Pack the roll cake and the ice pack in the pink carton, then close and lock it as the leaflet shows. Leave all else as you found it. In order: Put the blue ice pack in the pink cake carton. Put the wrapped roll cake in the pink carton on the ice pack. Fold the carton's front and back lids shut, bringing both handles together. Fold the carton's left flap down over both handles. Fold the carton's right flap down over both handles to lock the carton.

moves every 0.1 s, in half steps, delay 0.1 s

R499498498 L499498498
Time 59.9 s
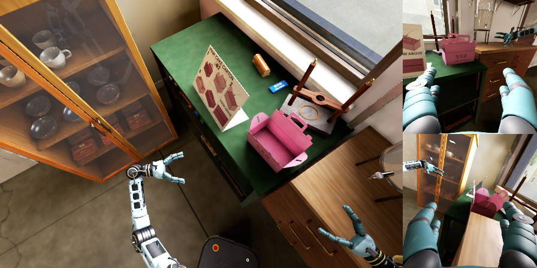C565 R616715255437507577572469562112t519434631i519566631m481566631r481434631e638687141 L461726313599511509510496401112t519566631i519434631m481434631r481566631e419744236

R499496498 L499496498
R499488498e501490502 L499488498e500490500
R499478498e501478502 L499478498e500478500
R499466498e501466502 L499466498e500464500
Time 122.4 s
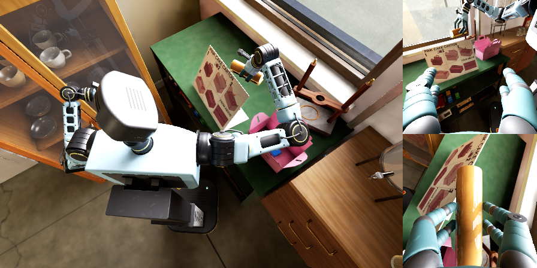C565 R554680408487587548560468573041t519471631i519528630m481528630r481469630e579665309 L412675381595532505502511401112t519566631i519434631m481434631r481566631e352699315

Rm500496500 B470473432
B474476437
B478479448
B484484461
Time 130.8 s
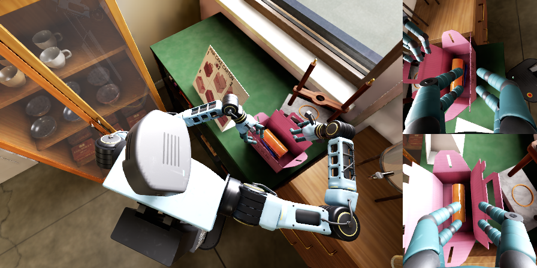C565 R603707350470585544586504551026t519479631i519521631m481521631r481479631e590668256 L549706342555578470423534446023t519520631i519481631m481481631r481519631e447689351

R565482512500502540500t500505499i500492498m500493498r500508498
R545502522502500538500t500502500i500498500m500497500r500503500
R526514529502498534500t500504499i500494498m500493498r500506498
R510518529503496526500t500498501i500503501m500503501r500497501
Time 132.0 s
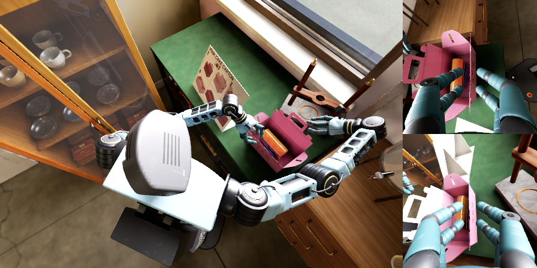C565 R615707356440566545577534553022t519480631i519519631m481519631r481481631e587669285 L549706342555578470423534446023t519520631i519481631m481481631r481519631e447689351

R488506501 L504508494
R484514503 L509516490
R480520507t500505500i500496500m500495500r500505500 L513522489t500495500i500505500m500505500r500495500
R476524507 L513524489
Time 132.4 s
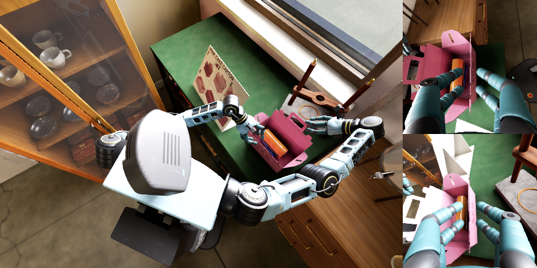C565 R614709357440566545577534553022t519481631i519519631m481519631r481481631e587671284 L551708341555578470423534446023t519519631i519481631m481481631r481519631e448689350

R476524507t500506500i500496500r500505500 L513526491t500495500i500505500m500505500r500495500
R480520505t500506500i500496500m500495500r500505500 L510522493502500498500t500495500i500505500m500505500r500495500
R484516503498500502500t500506500i500496500m500495500r500505500 L506516494502500496500t500495500i500505500m500505500r500495500
R488510501498500504500t500506500i500496500m500495500r500505500 L502508496504500494500t500495500i500505500m500505500r500495500
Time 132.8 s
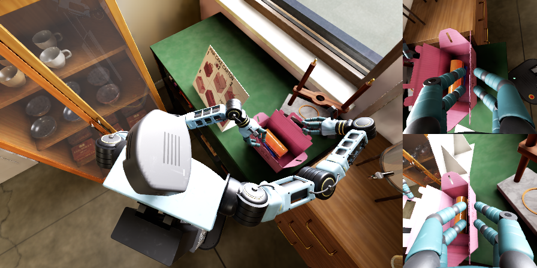C565 R611713359440566545577534553009t519488631i519514631m481513631r481487631e586674283 L554713340555578470423535447010t519513631i519487631m481487631r481513631e449690348

R490504499496500506500t500506500i500496500m500495500r500505500 L498506498t500495500i500505500m500505500r500495500
R494500498496500506500t500505500i500496500m500495500r500505500 L498502498504500494500t500495500i500505500m500505500r500495500
R496498498496500506500t500501499i500496500m500500501r500505500 L498500498504500494500t500495500i500505500m500505500r500495500
R494498498496500506500t500500499i500495500m500501500 L498498498504500492500t500498499i500503499m500502499r500497499
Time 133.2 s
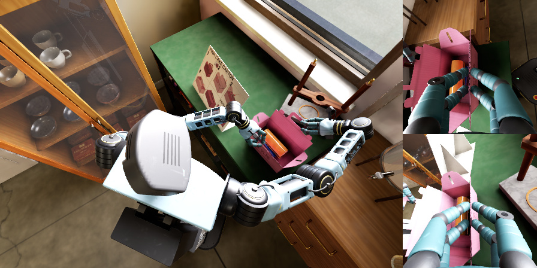C565 R610715359438565543576538553000t519494632i519510631m481509631r481492631e585673285 L554714340557577472424538447000t519507631i519491631m481492631r481508631e448691348

R492498498496500506500t500505498i500496498m500494497r500503498 L498498500504500492500t500496497i500508496m500507496r500492496
R488496493496500506500t500509497i500493496m500488495r500507496 L504498504504500494500t500493496i500513493m500512494r500488494
R483498487496500506500t500511495i500489494m500484493r500511494 L510498509504500494500t500492496i500514493r500487493
R471498480494498508500 L519500513506500492500
